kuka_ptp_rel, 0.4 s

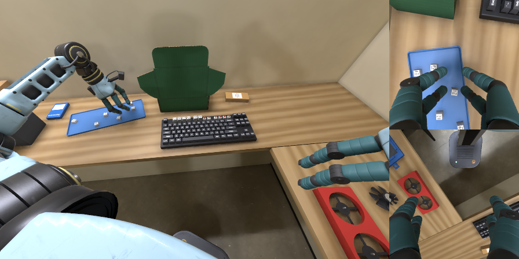R joints 118 51 -72 127 129 -108 -5, 284 -150 1255, 0 0 -100, 0 100 0, 112, tips 19 -66 131, 19 66 131, -19 66 131, -19 -66 131. L joints -19 79 30 94 -85 91 -142, 421 490 1067, 18 -26 -95, -79 -61 1, 22, tips 19 19 131, 19 -19 131, -19 -19 131, -19 19 131. Torso joints 779. Base. Camera 122 34 1474, 58 27 -77, 42 -91 0

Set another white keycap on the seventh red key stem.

R: PTP_REL {A1 0.04, A2 -0.06, A3 0.01, A4 0.04, A5 0.04, A6 0.03, A7 0.11}
L: PTP_REL {A1 -17.36, A2 19.24, A3 -2.85, A4 -9.63, A5 20.72, A6 -17.19, A7 -7.57}
L: GRIP(21.7)
